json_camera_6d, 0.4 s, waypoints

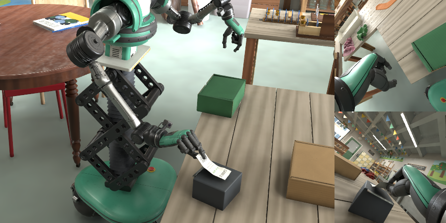R 107 140 1405, 69 71 -18, 46 -61 -65, 0, tips 14 41 124, 17 51 125, 6 45 63, -10 41 56, -22 42 51. L 293 -297 2105, -24 82 52, -93 -34 11, 21, tips 15 -21 124, 15 -72 126, 6 -43 74, -10 -40 66, -21 -39 59. Base. Camera 1710, 3 -88 -48
{"right": {"position": [0.107, 0.140, 1.405], "rotation": [0.564, -0.361, 0.743, 0.460, -0.609, -0.646], "gripper": 0.000, "thumb": [0.014, 0.041, 0.124], "index": [0.017, 0.051, 0.125], "middle": [0.006, 0.045, 0.063], "ring": [-0.010, 0.041, 0.056], "little": [-0.022, 0.042, 0.051]}, "left": {"position": [0.293, -0.297, 2.105], "rotation": [-0.271, 0.458, -0.846, -0.933, -0.342, 0.114], "gripper": 0.021, "thumb": [0.015, -0.021, 0.124], "index": [0.015, -0.072, 0.126], "middle": [0.006, -0.043, 0.074], "ring": [-0.010, -0.040, 0.066], "little": [-0.021, -0.039, 0.059]}, "base": [0.000, 0.000, 0.000]}

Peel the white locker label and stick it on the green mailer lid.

{"right": {"position": [0.114, 0.128, 1.394], "rotation": [0.564, -0.361, 0.742, 0.459, -0.610, -0.646], "gripper": 0.000, "thumb": [0.020, 0.053, 0.120], "index": [0.019, 0.038, 0.120], "middle": [0.006, 0.045, 0.063], "ring": [-0.010, 0.044, 0.055], "little": [-0.021, 0.041, 0.051]}, "left": {"position": [0.294, -0.297, 2.105], "rotation": [-0.271, 0.458, -0.846, -0.933, -0.342, 0.114], "gripper": 0.021, "thumb": [0.015, -0.021, 0.124], "index": [0.014, -0.072, 0.126], "middle": [0.006, -0.043, 0.075], "ring": [-0.010, -0.041, 0.065], "little": [-0.021, -0.039, 0.058]}, "base": [0.000, 0.000, 0.000]}
